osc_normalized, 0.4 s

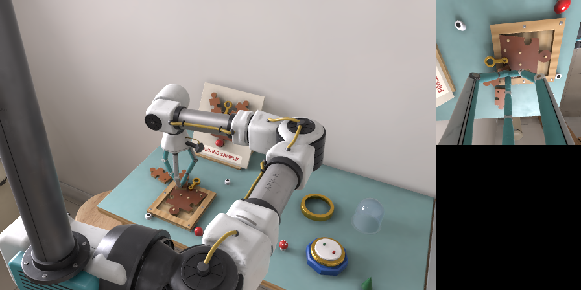R 542 74 857, 0 -1 -100, -73 68 0, 0, tips 0 -5 199, 3 3 199, -6 3 199. Camera -223 -326 1671, 74 27 -62, 33 -94 -1

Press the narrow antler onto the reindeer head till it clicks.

[0.001, -0.005, 0.044, 0.000, 0.000, 0.000, 1.00, 0.000, -0.056, 0.009, 0.045, 0.026, 0.011, -0.039, 0.028, 0.007]
